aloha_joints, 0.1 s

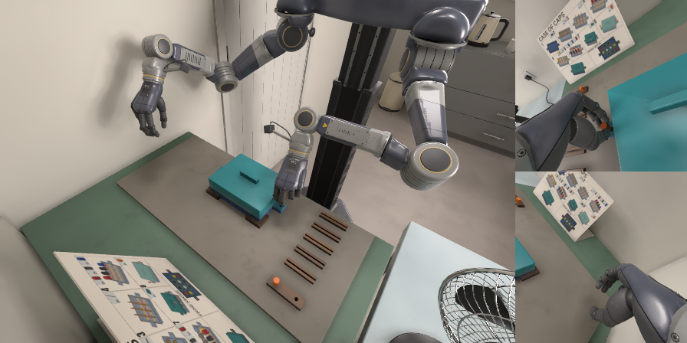R joints 55 58 -41 78 57 -87 -21, 563 -375 205, -1 3 -100, 94 34 0, 34, tips 15 22 125, 24 71 125, 7 71 126, -10 40 66, -22 39 60. L joints 22 63 -96 103 25 -95 95, 460 41 86, 0 0 -100, -97 -26 0, 7, tips 15 -34 124, 24 -56 125, 6 -56 126, -10 -43 56, -22 -42 51. Torso joints 598. Base. Camera 888 269 656, -57 -43 -70, -62 79 2
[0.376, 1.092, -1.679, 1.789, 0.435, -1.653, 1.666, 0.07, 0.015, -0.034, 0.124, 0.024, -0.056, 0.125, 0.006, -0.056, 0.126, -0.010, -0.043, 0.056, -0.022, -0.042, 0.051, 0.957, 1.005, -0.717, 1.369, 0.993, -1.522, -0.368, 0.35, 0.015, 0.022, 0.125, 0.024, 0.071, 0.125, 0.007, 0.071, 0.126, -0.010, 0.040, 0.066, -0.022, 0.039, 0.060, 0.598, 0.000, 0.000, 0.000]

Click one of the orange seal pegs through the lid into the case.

[0.377, 1.091, -1.680, 1.789, 0.435, -1.652, 1.667, 0.00, 0.016, -0.051, 0.118, 0.022, -0.049, 0.122, 0.005, -0.047, 0.121, -0.010, -0.042, 0.056, -0.021, -0.041, 0.051, 0.959, 1.021, -0.716, 1.332, 0.995, -1.507, -0.408, 0.35, 0.015, 0.022, 0.125, 0.024, 0.071, 0.125, 0.007, 0.071, 0.126, -0.010, 0.040, 0.066, -0.021, 0.039, 0.060, 0.599, 0.000, 0.000, 0.000]
